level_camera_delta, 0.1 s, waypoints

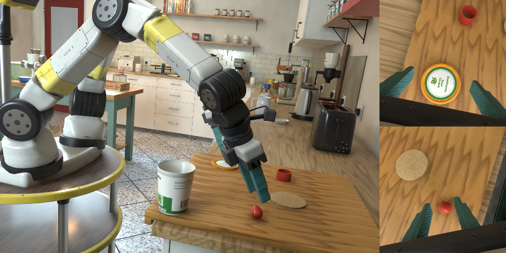R 188 305 699, 44 89 15, 32 0 -95, 44. L 158 306 1056, 42 90 -12, -27 0 -96, 110. Camera 393, 2 23 97, 100 -9 0

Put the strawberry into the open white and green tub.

R501516500500500499500 L500500499500500500500
